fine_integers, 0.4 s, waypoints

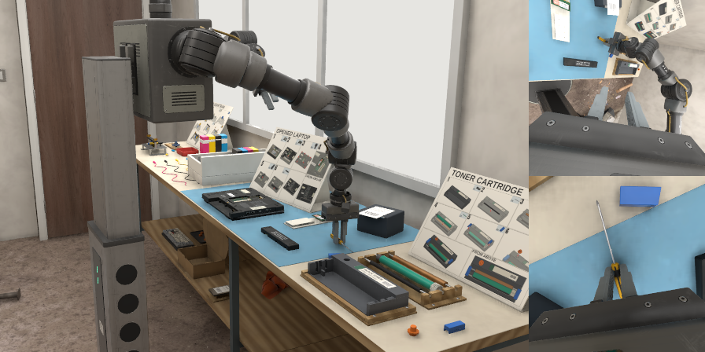R 542 -218 824, 0 0 -100, -98 21 0, 13. L 458 72 1238, 0 -71 -71, 0 -71 71, 32. Base. Camera -498 -1609 1457, 47 85 -24, 88 -48 0
54242,-21846,82355,-19700,24471,-58,1344,45843,7151,123839,23560,1,-4,3156,0,0,0

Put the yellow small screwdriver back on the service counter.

54255,-21796,81501,-19687,24467,-44,0,45855,7156,123860,23555,-12,-8,3156,0,4,-2
